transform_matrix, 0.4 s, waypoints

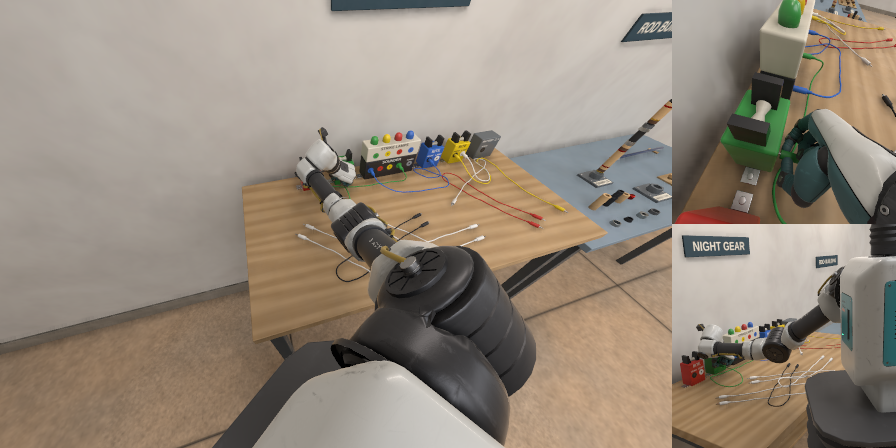R 489 -658 34, 39 -19 -90, -65 -75 -13, 0, tips 13 37 105, 19 56 108, 7 45 63, -10 43 56, -22 42 51. Base. Head -51 49. Camera 50 -68 627, 40 -51 -76, -78 -62 1
matrix: 0.650 -0.653 0.388 0.489 -0.638 -0.747 -0.188 -0.658 0.413 -0.125 -0.902 0.034; gripper: 0.000; thumb: 0.013 0.037 0.105; index: 0.019 0.056 0.108; middle: 0.007 0.045 0.063; ring: -0.010 0.043 0.056; little: -0.022 0.042 0.051
base: 0.000 0.000 0.000
head: -0.898 0.849

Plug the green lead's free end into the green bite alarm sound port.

matrix: 0.651 -0.650 0.391 0.489 -0.635 -0.749 -0.188 -0.655 0.416 -0.126 -0.901 0.035; thumb: 0.020 0.058 0.091; index: 0.024 0.034 0.092; little: -0.021 0.041 0.051
